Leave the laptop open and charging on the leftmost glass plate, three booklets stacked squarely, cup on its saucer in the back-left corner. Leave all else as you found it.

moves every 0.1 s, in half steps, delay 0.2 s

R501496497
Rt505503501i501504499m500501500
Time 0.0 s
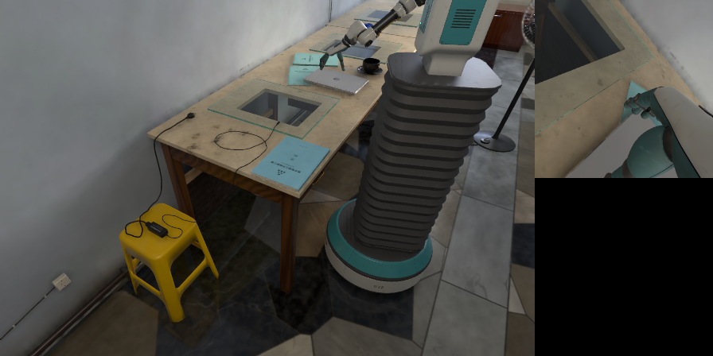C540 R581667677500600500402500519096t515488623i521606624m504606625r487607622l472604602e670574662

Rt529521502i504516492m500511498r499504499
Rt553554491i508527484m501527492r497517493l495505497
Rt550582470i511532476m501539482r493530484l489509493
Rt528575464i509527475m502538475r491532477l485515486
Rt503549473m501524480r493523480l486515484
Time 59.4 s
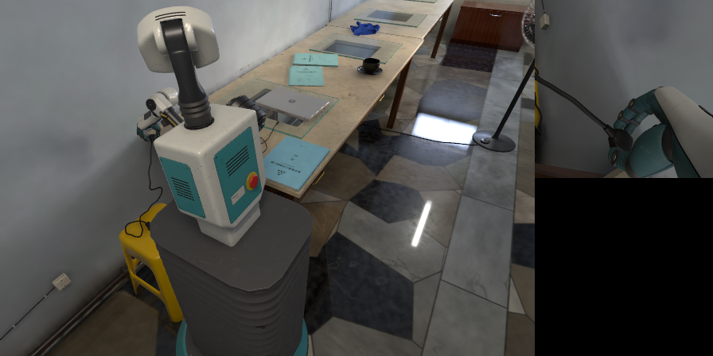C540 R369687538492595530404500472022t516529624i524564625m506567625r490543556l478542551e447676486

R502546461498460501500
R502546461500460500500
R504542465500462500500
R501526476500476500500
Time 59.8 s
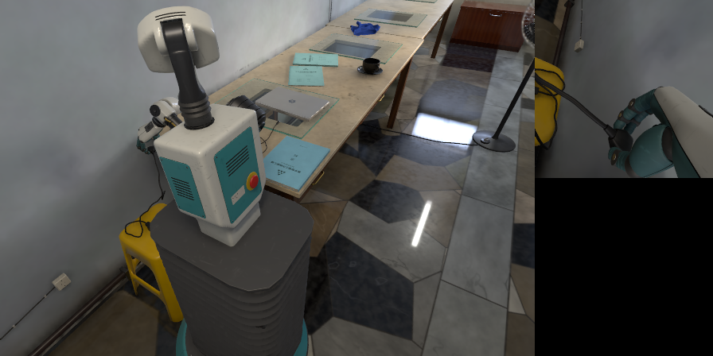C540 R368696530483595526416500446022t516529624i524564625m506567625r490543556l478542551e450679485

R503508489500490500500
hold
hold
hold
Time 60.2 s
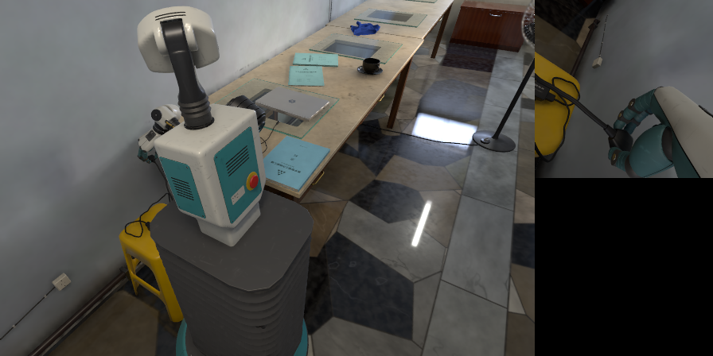C540 R368703525479595523427500432022t516529624i524564625m506567625r490543556l478542551e451680483

hold
R499496498
hold
R499496498
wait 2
Rt501526490i498486495 B501503501
B502510504
B504521509
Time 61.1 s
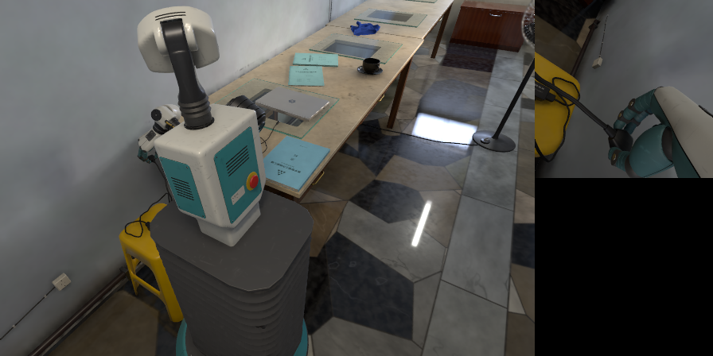C540 R368703525479595523427500432022t516529624i524564625m506567625r490543556l478542551e451680483

B505533514
R496496493 B507544519
B508552522
B509559526
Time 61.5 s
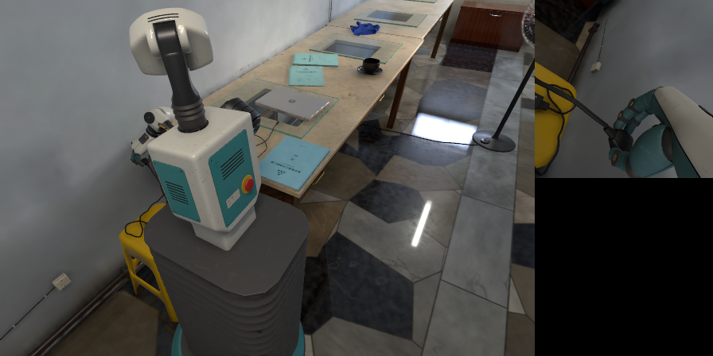C540 R361703517478595522428500430022t515529624i524564625m507567625r490543556l478542551e443680477

B510563527
B510566529
B510568529
B510566529
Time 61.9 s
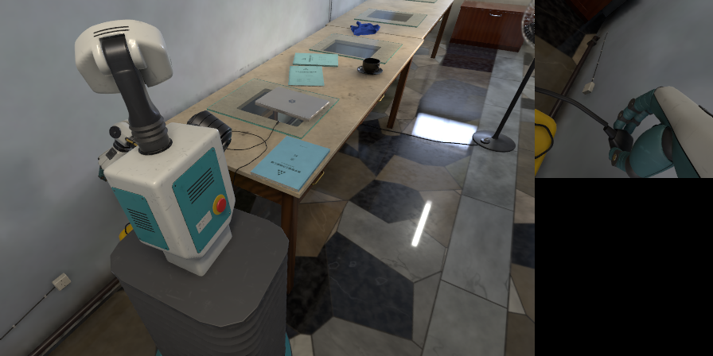C540 R337703490477595521433500425022t515529624i524564625m507567625r490543556l478542551e423680457

B509563527
B509559526
Rt503526491m499486495 B508552523
B507543519
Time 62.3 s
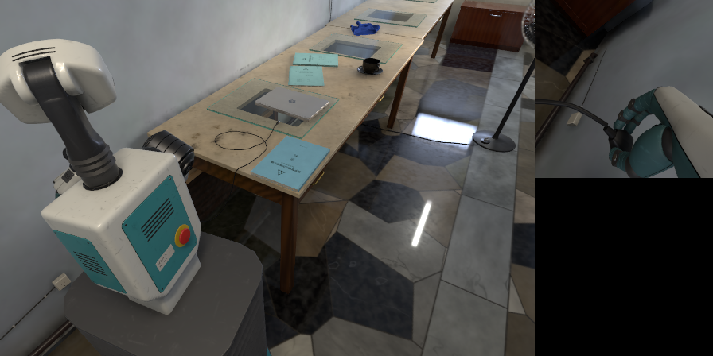C540 R312703457475595519440500420022t515529624i524564625m507567625r490543556l478542551e401680432

B505534514
B503522509
B502511505
hold
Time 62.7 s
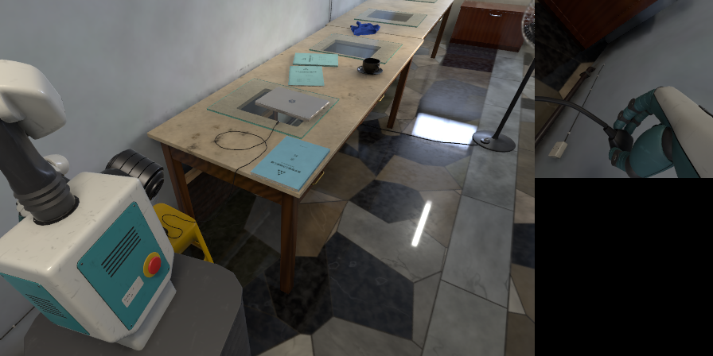C540 R296703433474595518445500417022t515529624i524564625m506567625r490543556l478542551e387680413

hold
hold
hold
hold
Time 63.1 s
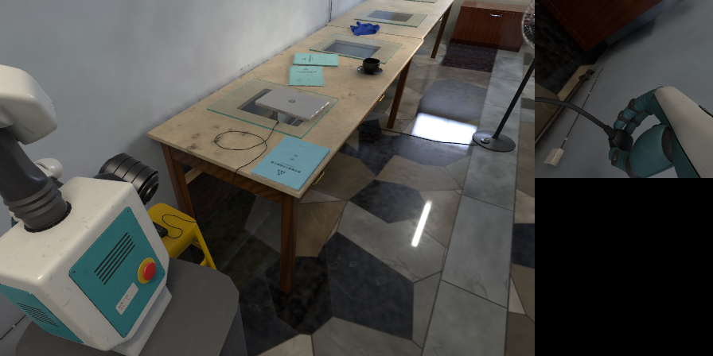C540 R295703431474595517445500416022t515528624i524564625m506567625r490543556l478542551e385680410

hold
hold
hold
hold
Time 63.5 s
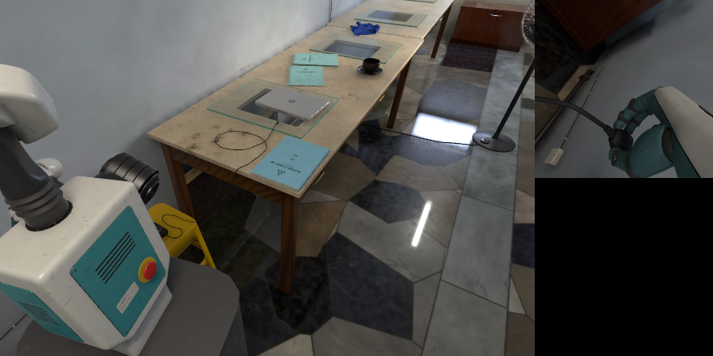C540 R295703430474595517445500416022t515528624i524564625m506567625r490543556l478542551e385680410

R501500497
R501510497e499512503
R502522496e499528503
R503536498e499544506
R502542499499500498500e500550507
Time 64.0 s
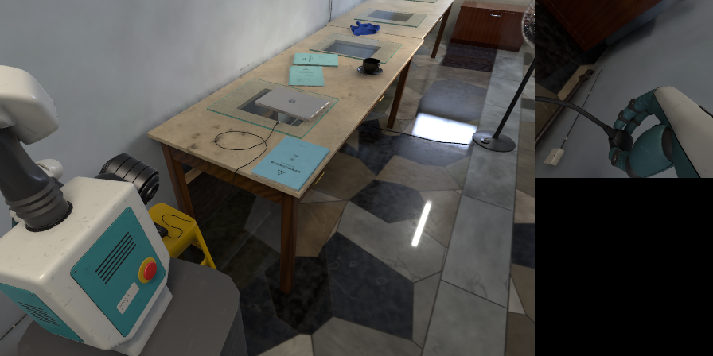C540 R295706430474595517445500416022t515528624i524564625m506567625r490543556l478542551e385682410

R502550499e500554507
R501552497e500556504
R501548497e502556506
R502542499e498556508
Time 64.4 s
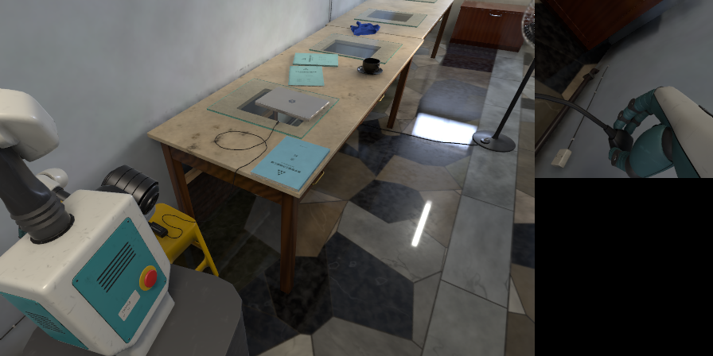C540 R295717430475595516445500416022t515528624i524564625m506567625r490543556l478542551e385693411

R502544499e498556508
R501542497e498556508
R501542497e498556508
R502538499e497556511
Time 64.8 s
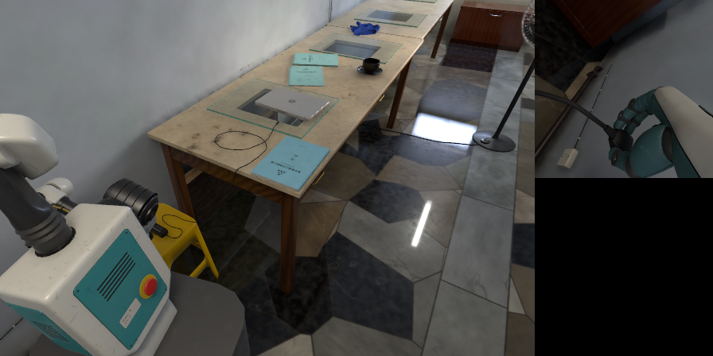C540 R295727430475595517445500416022t515528624i524564625m506567625r490543556l478542551e385704412

R502542499e497556511
R502540499e497556511
R501540497e497556511
R501540497500500500500e496556512
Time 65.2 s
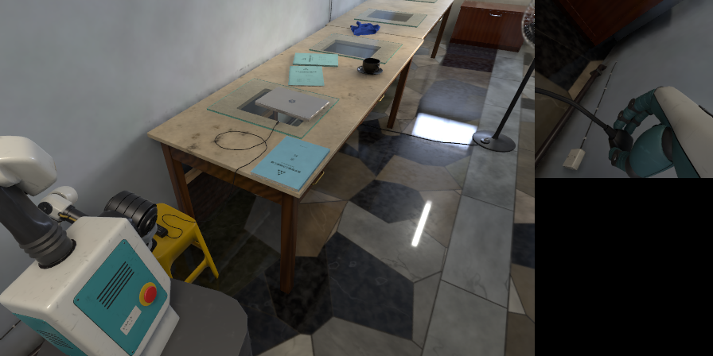C540 R295736430475595517445500416022t515528624i524564625m506567625r490543556l478542551e385716414

R501544497e496558512
R502542499e497558514
R502538499e498556515
R502536499e496556517
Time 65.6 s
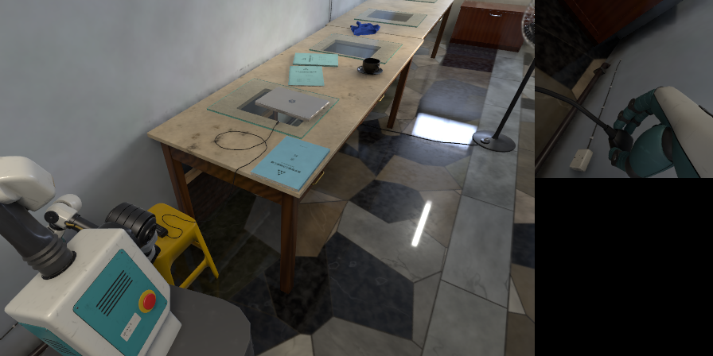C540 R295744430475595516445500416022t515528624i524564625m506567625r490543556l478542551e385725415

R501536497e496556517
R501538497e496558517
R500538500e497558518
R500536500e497556521
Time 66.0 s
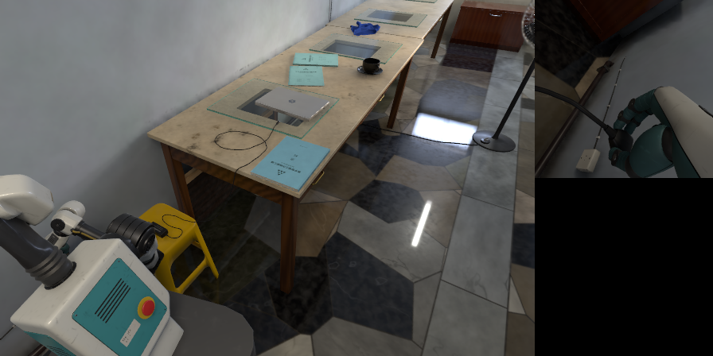C540 R295752430475595516445500416022t515528624i524564625m506567625r490543556l478542551e385737418

R499526498e495554522
R501516497501500502500e494548525
Re496530519
R500496500
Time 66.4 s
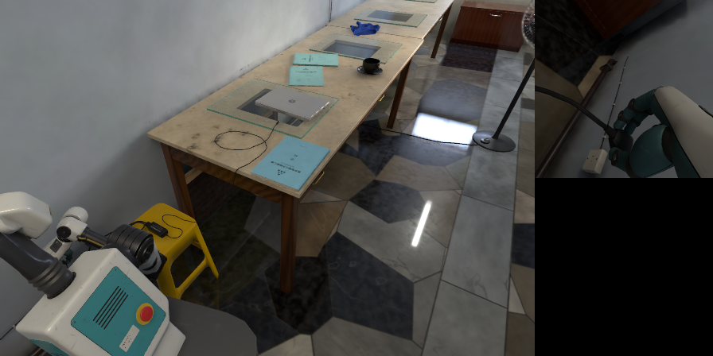C540 R295760430475595517445500416022t515528624i524564625m506567625r490543556l478542551e384748422

R500492500
hold
R501504497500500500500
hold
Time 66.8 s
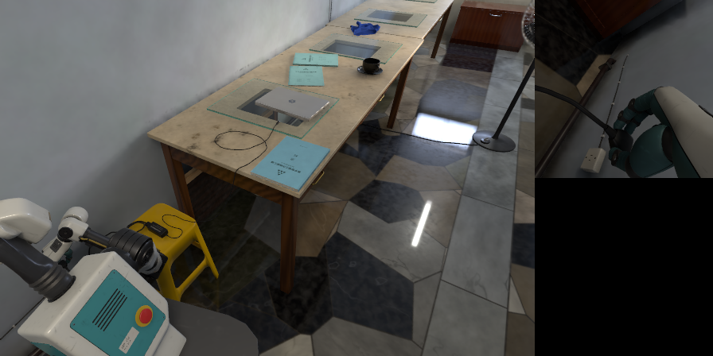C540 R295759430474595517445500416022t515528624i524564625m506567625r490543556l478542551e383751425

hold
R502498499
hold
R498518504
R491548513501498502500
R487574520499498503500
